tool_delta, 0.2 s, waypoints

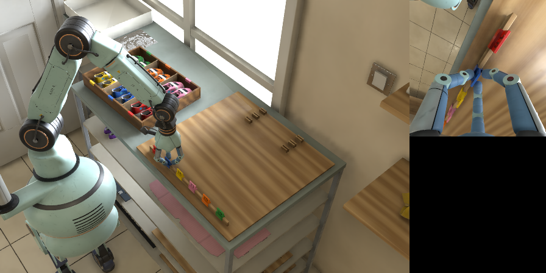R -115 1281 1140, 0 100 0, 78 0 63, 18, tips 0 -17 146, 15 9 146, -14 9 146. Base. Camera 2144, 1 71 70, 100 -1 0

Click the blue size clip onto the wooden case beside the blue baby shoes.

R500500500500500500495t500499501i496498500m504498500 B500500500
